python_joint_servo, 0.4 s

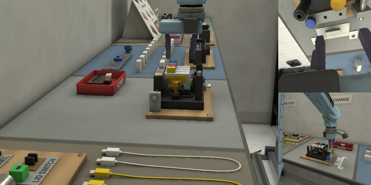R joints 10 7 -1 120 -16 63 -119, 419 -71 955, 0 1 -100, 100 0 0, 50. Torso joints 400. Base. Camera 406 961 1141, 13 -95 -27, -99 -14 -1
arm.servo_j([0.177, 0.115, -0.024, 2.098, -0.284, 1.092, -2.074])
arm.gripper.move(0.050)
torso.move(0.400)
base.move(0.000, 0.000, 0.000)

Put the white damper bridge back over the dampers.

arm.servo_j([0.272, 0.205, -0.075, 2.184, -0.205, 0.882, -2.168])
